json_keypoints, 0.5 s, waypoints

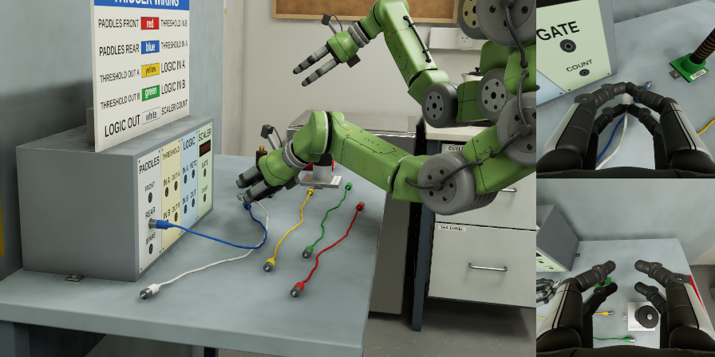R 494 -469 1165, 79 0 -62, 0 -100 0, 26, tips 18 -21 147, 18 21 147, -18 21 146, -18 -21 147. L 555 -160 938, 68 -40 -61, -50 -86 1, 0, tips 18 5 146, 18 -5 146, -18 -8 146, -18 11 146. Base. Camera 239 1187 1300, 20 -95 -23, -98 -21 3
{"right": {"points": [399.9, -469.4, 1239.2, 494.4, -446.4, 1165.2, 494.3, -492.5, 1165.1], "thumb": [18.4, -21.2, 146.9], "index": [18.4, 20.9, 146.6], "middle": [-18.4, 21.2, 146.5], "ring": [-18.4, -20.9, 146.7]}, "left": {"points": [473.6, -112.0, 1011.7, 550.1, -168.7, 938.1, 560.2, -151.5, 938.0], "thumb": [18.4, 4.8, 145.5], "index": [18.4, -5.1, 145.6], "middle": [-18.4, -7.6, 145.9], "ring": [-18.4, 10.5, 146.1]}, "base": [0.0, 0.0, 0.000]}

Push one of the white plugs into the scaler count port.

{"right": {"index": [18.4, 20.1, 146.6], "middle": [-18.4, 21.3, 146.4], "ring": [-18.4, -20.5, 146.7]}, "left": {"points": [476.6, -121.8, 1019.9, 568.7, -145.6, 946.1, 571.5, -125.8, 945.9], "thumb": [18.4, -17.8, 131.9], "index": [18.4, 27.5, 123.5], "middle": [-18.4, 24.9, 124.4], "ring": [-18.4, -23.0, 125.1]}, "base": [-0.1, 0.0, 0.000]}
